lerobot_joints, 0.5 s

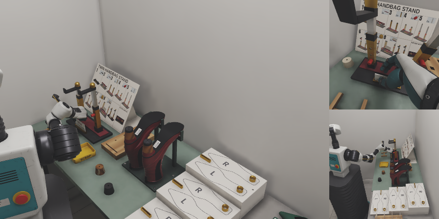R joints 52 -1 40 -42 -54 97, 739 -299 85, 49 7 -87, 29 -95 9, 20, tips 15 29 124, 24 64 125, 6 64 126, -10 41 66, -21 39 60. Torso joints 295. Base. Camera -857 -166 1076, 79 -33 -52, -39 -92 0
{"j1.pos": 52.0, "j2.pos": -1.3, "j3.pos": 39.9, "j4.pos": -41.6, "j5.pos": -54.3, "j6.pos": 97.5, "grip.pos": 21, "thumb_x.pos": 14.6, "thumb_y.pos": 29.1, "thumb_z.pos": 124.2, "index_x.pos": 23.8, "index_y.pos": 64.3, "index_z.pos": 125.4, "middle_x.pos": 6.2, "middle_y.pos": 64.4, "middle_z.pos": 125.6, "ring_x.pos": -9.9, "ring_y.pos": 40.6, "ring_z.pos": 65.7, "little_x.pos": -21.5, "little_y.pos": 38.7, "little_z.pos": 59.6, "t1.pos": 295.1, "forward.pos": 0.0, "left.pos": 0.0, "turn_left.pos": 0.0}

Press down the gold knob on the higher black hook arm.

{"j1.pos": 65.4, "j2.pos": -3.6, "j3.pos": 38.7, "j4.pos": -39.2, "j5.pos": -73.8, "j6.pos": 78.7, "grip.pos": 48, "thumb_x.pos": 14.6, "thumb_y.pos": 16.2, "thumb_z.pos": 125.0, "index_x.pos": 23.8, "index_y.pos": 77.1, "index_z.pos": 125.4, "middle_x.pos": 6.2, "middle_y.pos": 77.0, "middle_z.pos": 125.6, "ring_x.pos": -9.9, "ring_y.pos": 40.6, "ring_z.pos": 65.3, "little_x.pos": -21.2, "little_y.pos": 38.7, "little_z.pos": 59.6, "t1.pos": 295.1, "forward.pos": 0.0, "left.pos": 0.0, "turn_left.pos": 0.0}
